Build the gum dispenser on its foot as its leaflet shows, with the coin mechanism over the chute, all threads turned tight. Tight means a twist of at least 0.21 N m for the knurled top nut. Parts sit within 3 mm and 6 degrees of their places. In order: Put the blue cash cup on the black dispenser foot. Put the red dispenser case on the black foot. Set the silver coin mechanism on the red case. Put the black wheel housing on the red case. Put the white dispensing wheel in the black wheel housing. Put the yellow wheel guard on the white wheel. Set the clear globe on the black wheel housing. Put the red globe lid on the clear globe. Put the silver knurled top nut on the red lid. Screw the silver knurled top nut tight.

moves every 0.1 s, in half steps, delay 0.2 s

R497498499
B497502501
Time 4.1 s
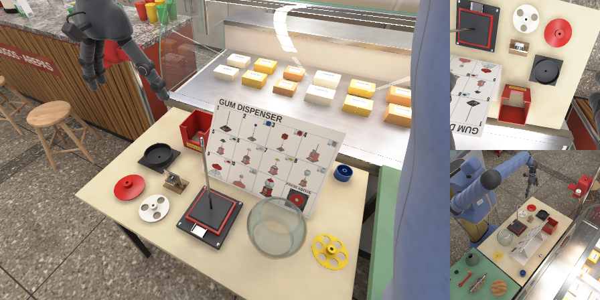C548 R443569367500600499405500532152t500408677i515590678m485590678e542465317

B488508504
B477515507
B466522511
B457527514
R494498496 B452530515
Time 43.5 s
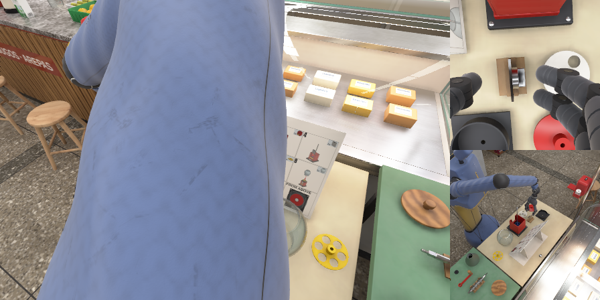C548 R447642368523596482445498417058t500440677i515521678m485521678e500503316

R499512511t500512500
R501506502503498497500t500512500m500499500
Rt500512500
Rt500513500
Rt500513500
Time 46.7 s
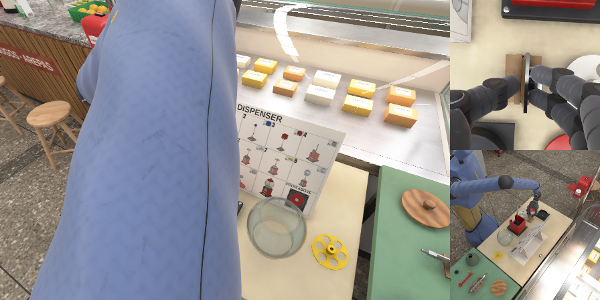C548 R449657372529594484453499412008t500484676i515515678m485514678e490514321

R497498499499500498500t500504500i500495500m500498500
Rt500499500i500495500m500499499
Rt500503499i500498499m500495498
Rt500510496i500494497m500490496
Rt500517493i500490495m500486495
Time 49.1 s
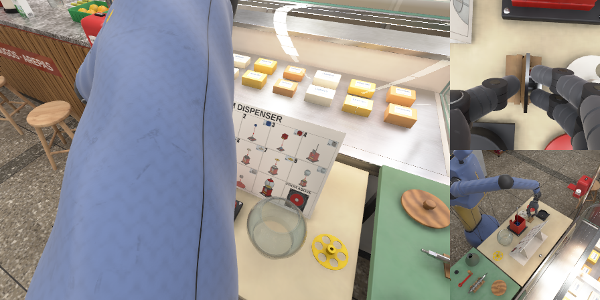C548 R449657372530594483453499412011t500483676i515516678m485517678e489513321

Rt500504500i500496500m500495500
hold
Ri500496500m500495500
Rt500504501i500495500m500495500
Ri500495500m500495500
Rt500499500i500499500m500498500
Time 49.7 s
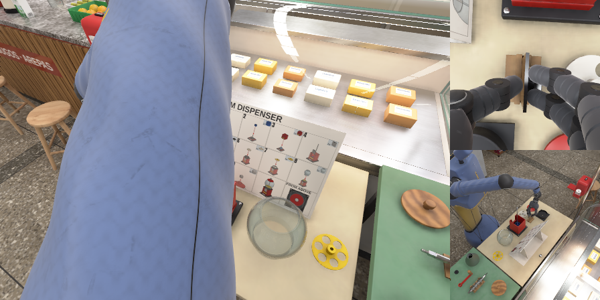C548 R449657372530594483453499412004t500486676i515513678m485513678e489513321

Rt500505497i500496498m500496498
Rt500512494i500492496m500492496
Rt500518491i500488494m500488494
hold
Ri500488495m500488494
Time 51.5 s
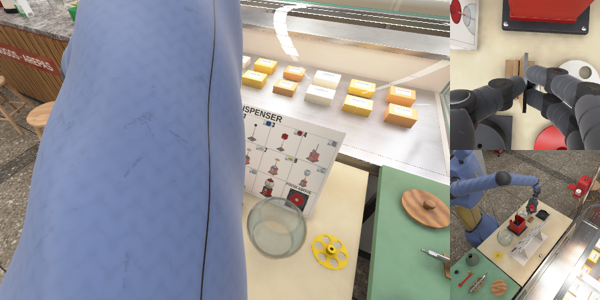C548 R449643369530594484453500412000t500489676i515510678m485510678e491504317

R513412451e529442462
R522420448e538444462
R532432440498502501500e546452461
R541444435e556458460
R553456431496502499500e565466461
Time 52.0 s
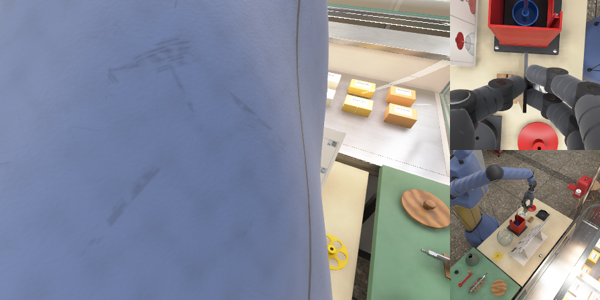C548 R453622358529594484453500412000t500489676i515510678m485510678e500487306

R560468429496502499500e570472463
R563482430e573482465
R560492435496502499500e569490468
R553506444e559500480
R541514459e547508490
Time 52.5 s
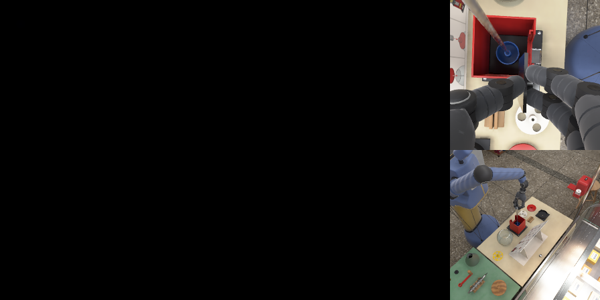C548 R469612338528594483452498412000t500489676i515510678m485510678e518477294

R526518472498502501500e533512497
R515518482
R508514491
R501508496499500498500
R497502499
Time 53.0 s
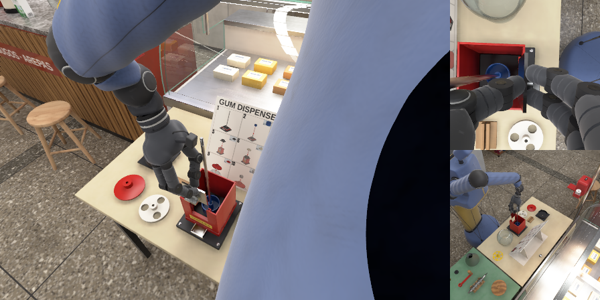C548 R477616330528594481451497413000t500489676i515510678m485510678e530478290

hold
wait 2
R497498497
R495500498499502498500
R495504498
R496506499
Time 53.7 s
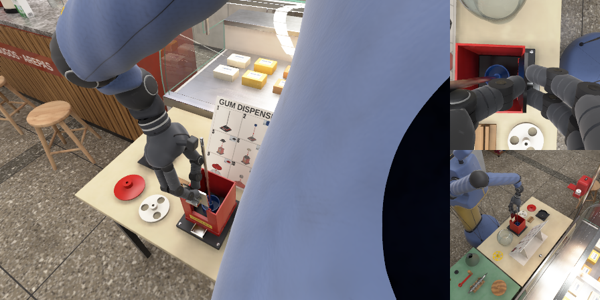C548 R478618330528594481451497413000t500489676i515510678m485510678e530479291

R497506499
R497506497
R497506497
R497506499
R497504499
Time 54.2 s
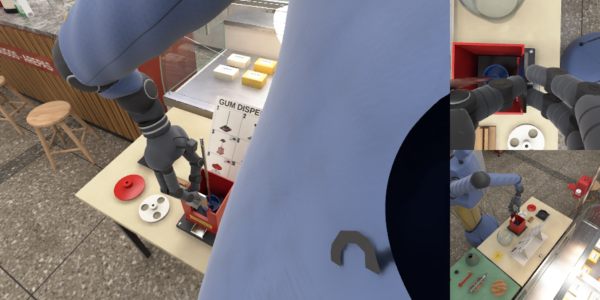C548 R478620330529594480450497413000t500489676i515510678m485510678e529480293

hold
hold
hold
R498500501
R499506503
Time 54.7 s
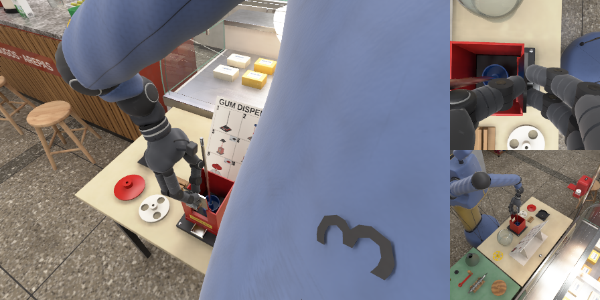C548 R478622329529594480450497413000t500489676i515510678m485510678e529481294

R501518504
R502528506
R501540504
R498548501e496532525
R497548499e495530523
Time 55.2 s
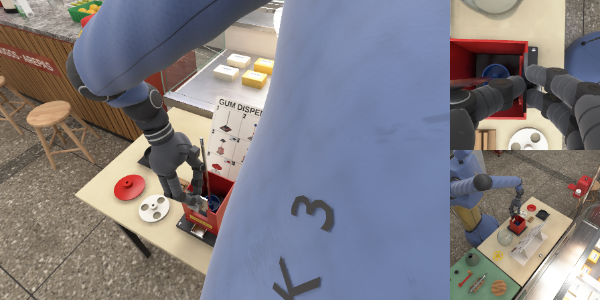C548 R478626331529594480450496413000t500489676i515510678m485510678e530484296

R497540499
R497524499
R497512499
hold
hold
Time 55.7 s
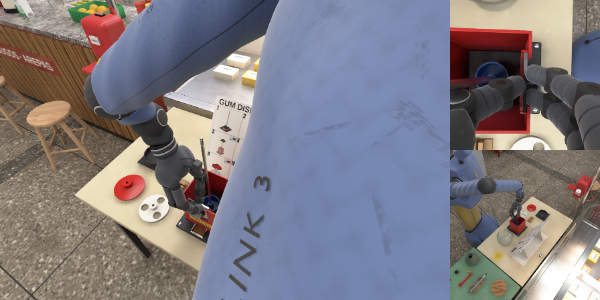C548 R478638331529594480450496413000t500489676i515510678m485510678e529492301

hold
R499498498t500508496i500494497m500493497
Rt500501500i500499500m500499500
Rt500498500i500502500m500501500
Rt500498500i500503500m500503500
Rt500497500i500504500m500504500
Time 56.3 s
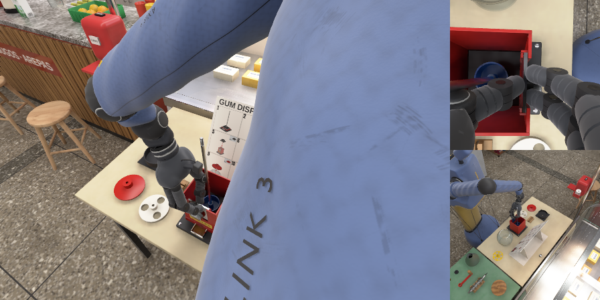C548 R478639331529594480450496413000t500488676i515510678m485510678e529492302

Rt500497500i500504500m500504500
hold
Rt500498500i500502500
hold
Rt500499500i500501500
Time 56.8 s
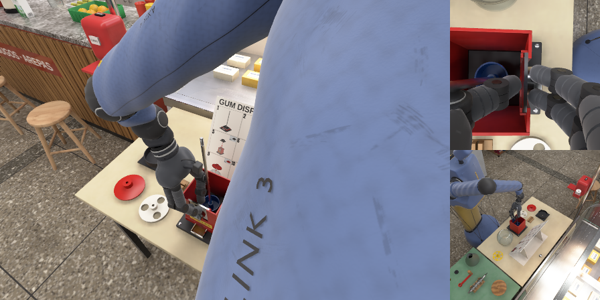C548 R478639331529594480450497413009t500483677i515515678m485516678e529492302

Rt500499500
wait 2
R497490499t500492500i500508500m500508500
R496482499t500484500i500517500m500517500
R491474505501504502500t500477500i500524500m500524500
R487468513503508503500t500470499i500527500m500527499
R482464523504512507500t500463498i500527500m500528499
R477466533507518508500t500457496i500527500m500528500
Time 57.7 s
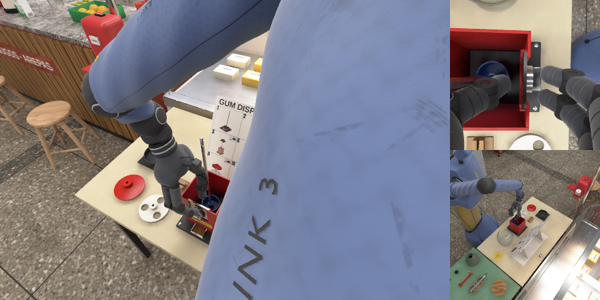C548 R478637331528594480450497413032t500472677i515527678m485526678e529491301

R471478546510524511500t500461496i500527500m500527500e520508497
R463492553513528513500t500485500
R458506557513530514500t500500502
R455516560515532514500t500507503
R455522560517532513500
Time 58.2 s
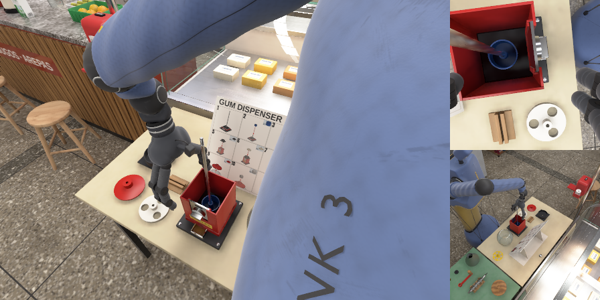C548 R471630341517597483435498424131t500417673i515571679m485571679e534491299

R455522560519532513500t500503501
R457522559519532513500e513542519
R454524558519530513500e506540519
R452524558520530510500
R452524558522532507500
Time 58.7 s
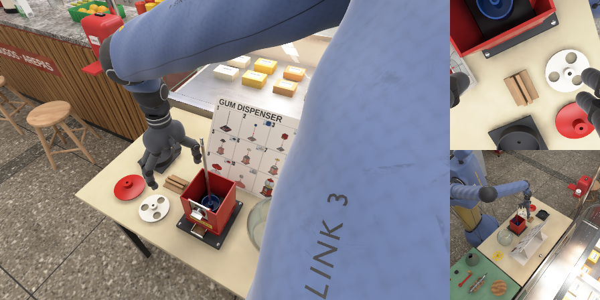C548 R459636358502600494415499447126t500425676i515574678m485574678e537502304

R452522558522532507500
R450522557522532507500
R448520558523532507500e471532527
R448520558525530504500
R445518557524530502500
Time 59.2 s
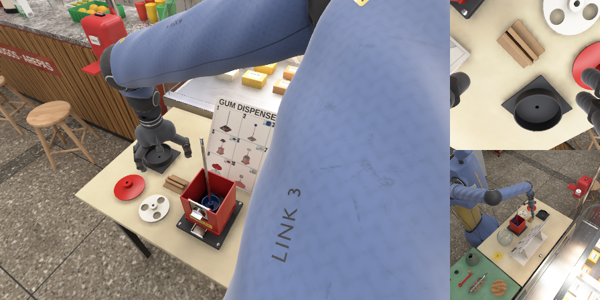C548 R446642375496599512404499474126t500425677i515574678m485574678e534512311

R447520554523532500500
R452524550521528499500
R456528545519524500500e441532526
R465526535515520499500e448530522
R476522523512514498500e461524515
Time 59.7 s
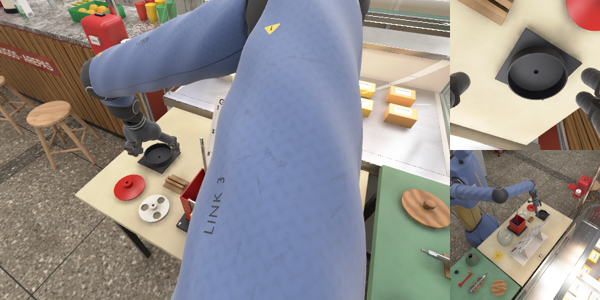C548 R433648391501595531400500502126t500425677i515574678m485574678e519520319

R485518511508508499500e477522512
R492514503e490516508
R496506501
hold
hold
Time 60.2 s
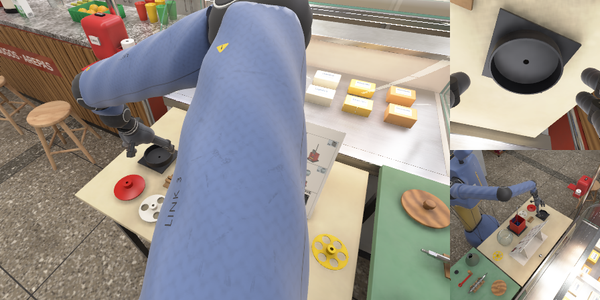C548 R428655397505592538401500514126t500425677i515574678m485574678e510524323

hold
R499506503
R500516506
R500532513
R499540517
R499542517
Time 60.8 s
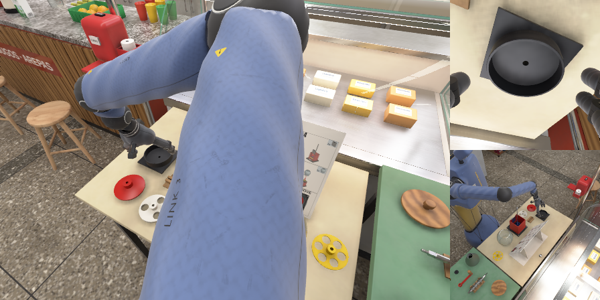C548 R428657398505592538401500513126t500425677i515574678m485574678e510526323

R501534515e492530509
R500524506e494522506
R499512504e497514503
hold
hold
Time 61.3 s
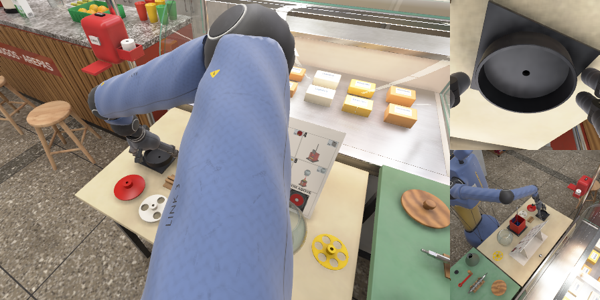C548 R429667402505592538401500513126t500425677i515574678m485574678e508534326

hold
Rt500504500i500496500m500495500
hold
Rt500504500i500496500m500495500
Rt500503500i500496500m500495500
Ri500496500m500495500
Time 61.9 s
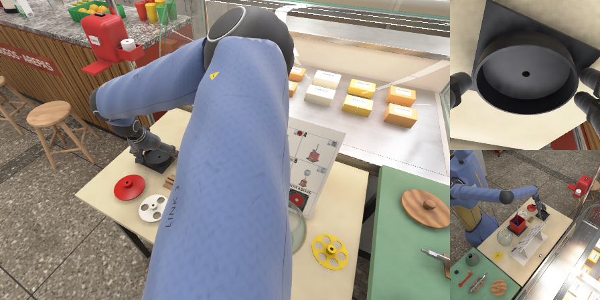C548 R429668403505592538401499513121t500428676i515571678m485570678e508534326

Rt500502500i500496500m500495500
Rt500503500i500495500m500495500
Rt500504500i500495500m500495500
Rt500499500i500501500m500495500
Rt500500501i500499500m500499500
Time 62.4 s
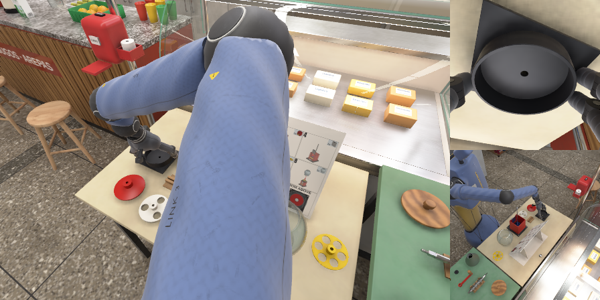C548 R429668403505592538401499513111t500431676i515567678m485563678e508534326

Rt500508501i500494501m500495501
Rt500516501i500488501m500490501
Rt500521500i500484500m500485500
hold
Rt500520500i500482500m500485500
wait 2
R497492499
R497484497
R500470494
R506456492
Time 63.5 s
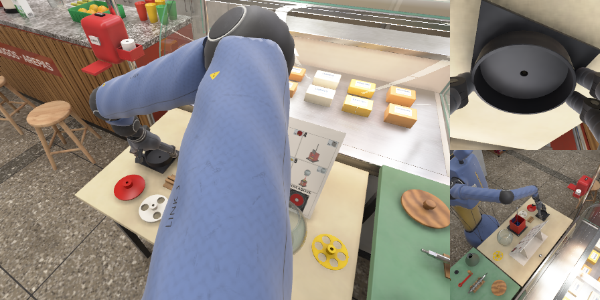C548 R429667403505592538401499513107t500433677i515566678m485560678e508534326

R510438486e519464487
R516424478e523450482
R520410472e530442475
R523406467e535442471
R526402466500502500500e537436466
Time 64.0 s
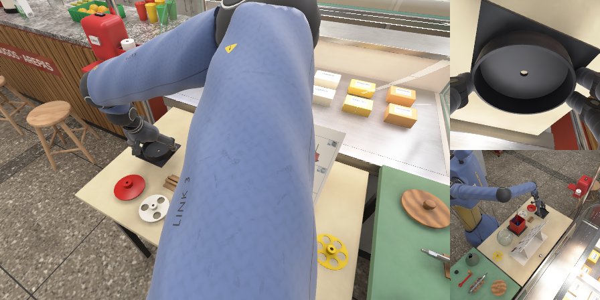C548 R432652399504592539401499513107t500433677i515566678m485560678e513524322

R528400463
R528398463
R529400462e537442460
R529402461e536440456
R532404457e537444454
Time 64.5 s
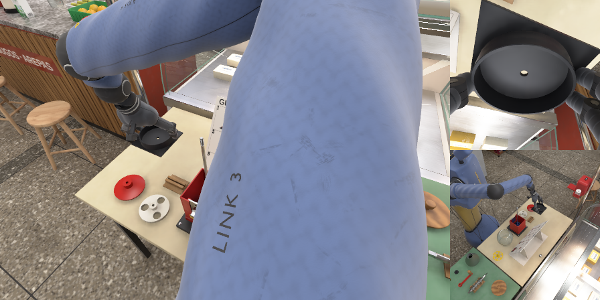C548 R439626390504592539401499514107t500433677i515566678m485560678e524507312

R533408455e541450452
R538410451e546452448
R543414447e549454445
R545414445499502498500e550458443
R545418445e550460441
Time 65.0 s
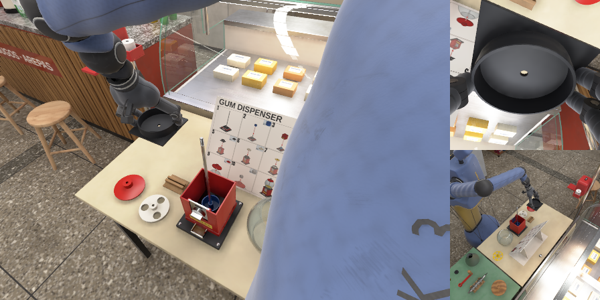C548 R448604379505592539401499514107t500433677i515566678m485560678e535491298

R545420445e550462436
R546422442e551466434
R550428441e553472433
R555438439e558478434
R559450438e559482431
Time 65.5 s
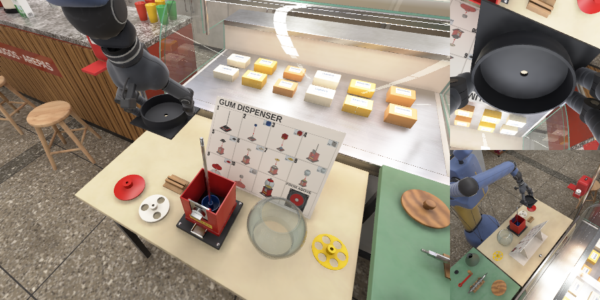C548 R462581363505592540401499514107t500433677i515566678m485560678e549479280

R562468439e550470417
R562484441e548476418
R554498448498502501500e551498440
R545510459e548516462
R531516473
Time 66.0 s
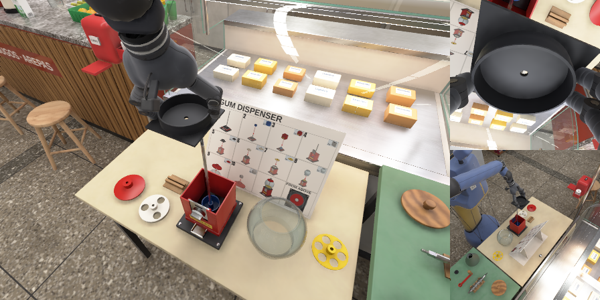C548 R477572348505592540401500514107t500433677i515566678m485560678e563472259

R517516482
R505512490
R498508494499500498500
R497502497
R497498499
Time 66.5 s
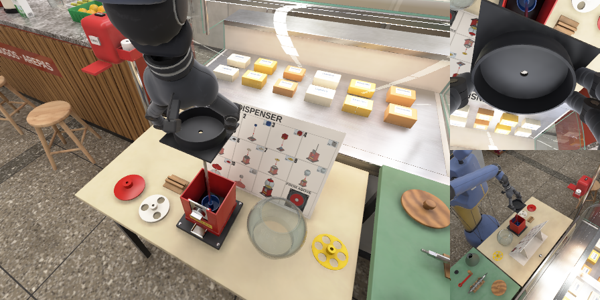C548 R485577341505592539401499515107t500433677i515566678m485560678e571475253

hold
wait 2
R497500499
R497504499
R497506499
R497508499
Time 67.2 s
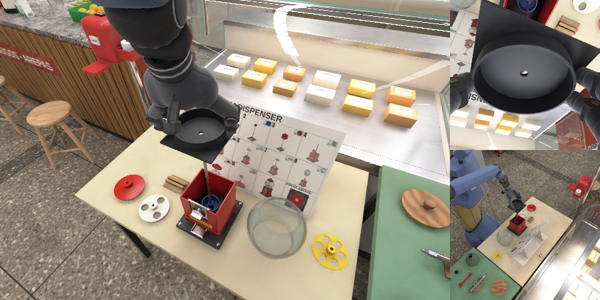C548 R486577341506592539401500515107t500433677i515566678m485560678e571475254

R497508497
R497508497
R497508499
R497508499
R497508497
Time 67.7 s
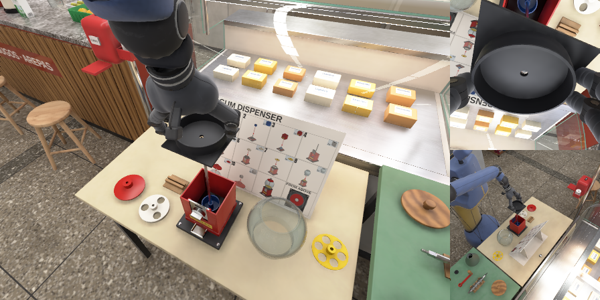C548 R486580341506592539401500515107t500433677i515566678m485560678e571476255

R497508497
R497508499
R497508499
R497508497e504504501
R497508497
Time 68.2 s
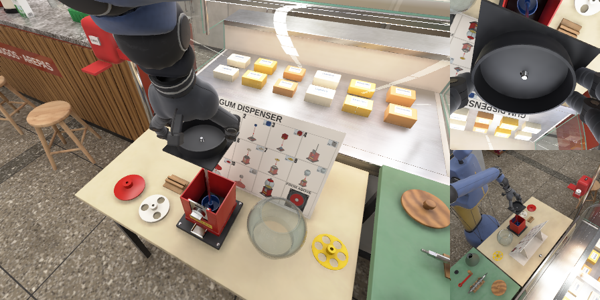C548 R486583341506592539401500515107t500433677i515566678m485560678e572478257

R497506497
R497506499
R497504499
hold
hold
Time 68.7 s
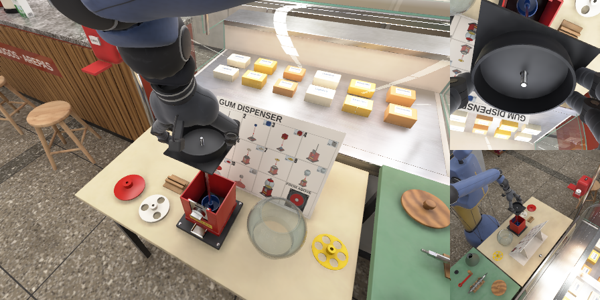C548 R485586341506592539401500515107t500433677i515566678m485560678e572478258

hold
R497508499
R497522499
R497544499
R497560499e507530527
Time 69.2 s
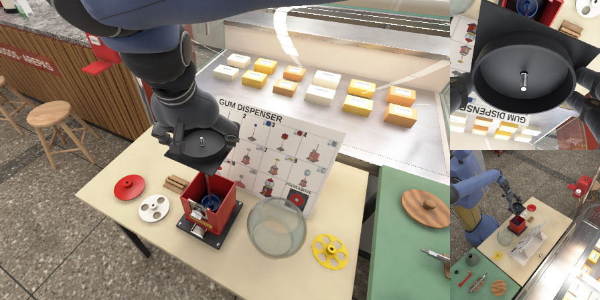C548 R485588341506592539401500515107t500433677i515566678m485560678e572479258

R497572499e507534532
R497576497e506540536
R497578497e507546538
R497578499e507546538
R497576497e507548538
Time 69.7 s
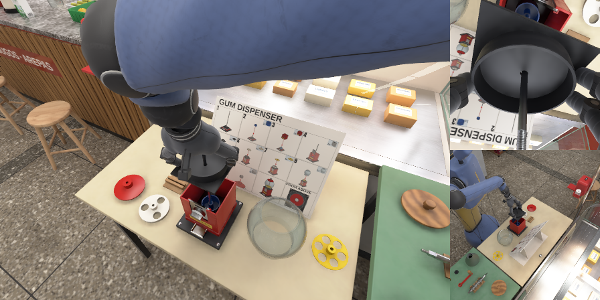C548 R485607341506592539401500515107t500433677i515566678m485561678e572487267

R497572497e506546536
R499560496e505542528
R497544497e507534521
R497526497e506524513
R497512499e506516506
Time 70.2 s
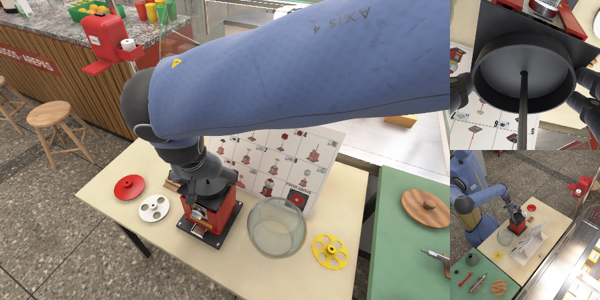C548 R485625341506592539401500515107t500433677i515566678m485561678e571497277

Re506508500
hold
hold
hold
R497500499
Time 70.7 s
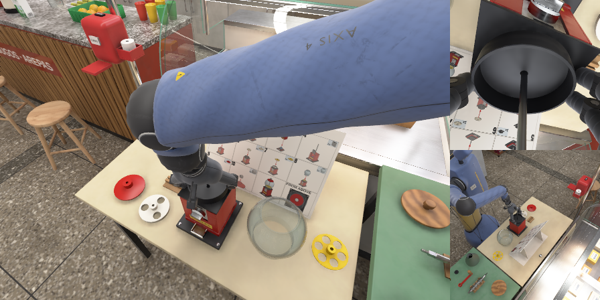C548 R485629341505592539401499515107t500433677i515566678m485561678e571500279

R497504499
R497506499
R497506499
R497508497
R497508497
R497504499
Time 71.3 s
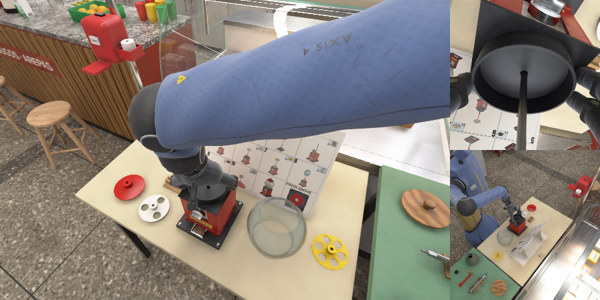C548 R485631341505592539401499515107t500433677i515566678m485561678e571501280

R497496499
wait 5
Rt500519500i500483500
R497498499t500509500i500492500m500493500
Rt500499500i500501500m500501500
Rt500498500i500502500m500502500
Rt500498500i500504500m500503500
Rt500497500i500505500m500503500
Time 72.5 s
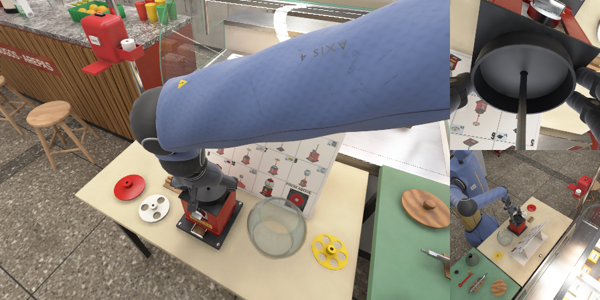C548 R485632341505592539401499515110t500431676i515566678m485562678e571502281

Rt500492500i500509500m500511500
Ri500506500m500511500
Rt500496500
hold
hold
hold
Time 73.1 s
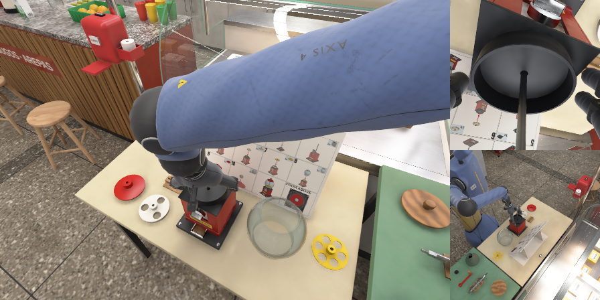C548 R485632341505592539401499515128t500424677i515575678m485574678e571502281

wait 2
R496478495t500506500i500496500m500496500
R492458490t500513500i500489500m500489500
R478454486501502502500i500489500m500489500
R463462483t500508500i500489500m500489500
R444464479499502503500t500504500i500489500m500489500e465468508
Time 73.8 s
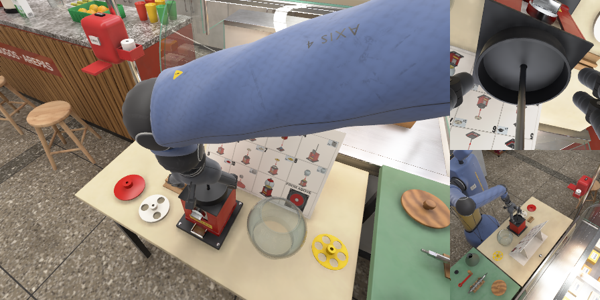C548 R485628340505592539401499515118t500429677i515570678m485570678e571500279

R429462478499502504500t500504500i500488500m500489500e451464512
R415470480499504504500t500505500i500488500m500488500e441472526
R409486487500504506500t500508500i500488500m500488500e433484538
R406506498500504506500t500509500i500488500m500488500
R411524505501504508500t500509500i500488500m500488500
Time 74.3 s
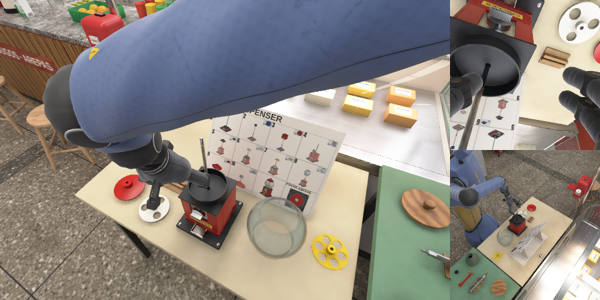C548 R469619335504592539402496518091t500439677i515552678m485553678e559490282

R417544509501506508500t500509500i500488500m500488500
R425560515501506508500t500512500i500488500m500488500e442546564
R436574517501504510500t500512500i500488500m500487500e453556560
R448580516501504510500t500512500i500489500m500489500
R464584512503504509500t500512500i500494500m500494500
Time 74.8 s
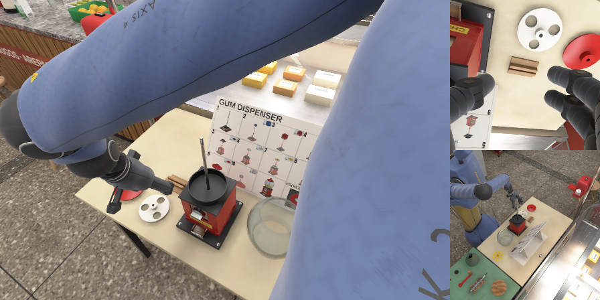C548 R445630338499592539403489524055t500456677i515533678m485533678e539495299

R476584510503504508500t500512500i500496500m500496500
R488574508502504506500t500501499i500498499m500497499e498568532
R497560503502502506500t500505498i500493498m500493498e505552520
R499540498t500502500i500499500m500499500e508538512
R499522498t500508499i500496499m500496499e507528508
